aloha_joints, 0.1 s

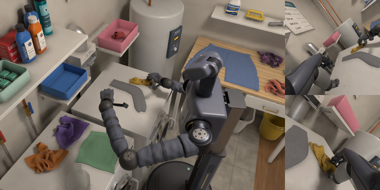R joints -39 18 31 124 -18 -45 57, 314 -552 873, 31 -37 -88, 56 -67 48, 24, tips 15 28 124, 21 66 125, 4 68 125, -12 64 121, -27 66 109. L joints 79 21 -79 87 107 -38 -31, 540 -123 1092, 6 -43 -90, -12 89 -44, 41, tips 15 -19 124, 21 -75 126, 4 -75 126, -13 -75 122, -28 -78 110. Torso joints 745. Base. Camera 334 937 2224, 1 -70 -71, -100 -8 6
[1.386, 0.368, -1.382, 1.515, 1.866, -0.663, -0.537, 0.43, 0.015, -0.019, 0.124, 0.021, -0.075, 0.126, 0.004, -0.075, 0.126, -0.013, -0.075, 0.122, -0.028, -0.078, 0.110, -0.686, 0.306, 0.541, 2.159, -0.317, -0.780, 0.991, 0.25, 0.015, 0.028, 0.124, 0.021, 0.066, 0.125, 0.004, 0.068, 0.125, -0.012, 0.064, 0.121, -0.027, 0.066, 0.109, 0.745, 0.000, 0.000, 0.000]

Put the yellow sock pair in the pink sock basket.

[1.386, 0.368, -1.382, 1.515, 1.866, -0.663, -0.537, 0.43, 0.015, -0.018, 0.124, 0.021, -0.075, 0.126, 0.004, -0.075, 0.125, -0.013, -0.075, 0.122, -0.028, -0.077, 0.109, -0.664, 0.243, 0.546, 2.132, -0.422, -0.690, 1.015, 0.16, 0.015, 0.035, 0.123, 0.021, 0.064, 0.124, 0.004, 0.067, 0.124, -0.012, 0.062, 0.121, -0.027, 0.064, 0.109, 0.745, 0.000, 0.000, 0.000]
